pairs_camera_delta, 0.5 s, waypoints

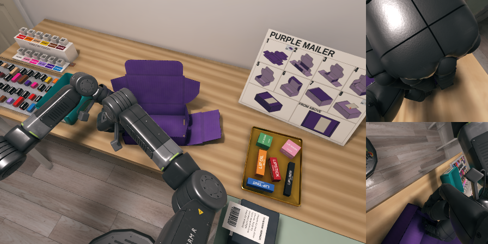R -218 27 799, 23 26 94, -97 7 22, 0, tips 11 49 121, 20 36 118, 3 53 125, -13 51 122, -27 53 109. L -209 -5 881, -1 47 88, -100 -8 4, 8, tips 13 -37 124, 20 -61 125, 4 -60 126, -13 -59 122, -27 -57 110. Base. Camera 754, 2 -56 -83

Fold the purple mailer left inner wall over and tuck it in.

R: position x=+9 y=+9 z=+15 rotation rx=-0.4 ry=+0.3 rz=+0.1 thumb thumb_x=+9 thumb_y=+24 thumb_z=-14 index index_x=+0 index_y=-3 index_z=-1 middle middle_x=+2 middle_y=-8 middle_z=-4 ring ring_x=+0 ring_y=+0 ring_z=+0 little little_x=+0 little_y=+0 little_z=+0 | L: position x=+0 y=+0 z=+0 rotation rx=-0.1 ry=+0.0 rz=+0.0 grip=+7 thumb thumb_x=+0 thumb_y=+4 thumb_z=+0 index index_x=+0 index_y=-2 index_z=+0 middle middle_x=+0 middle_y=-3 middle_z=+0 ring ring_x=+0 ring_y=-3 ring_z=+0 little little_x=+0 little_y=-3 little_z=+0 | base forward=+0 left=+0 turn_left=+0.0
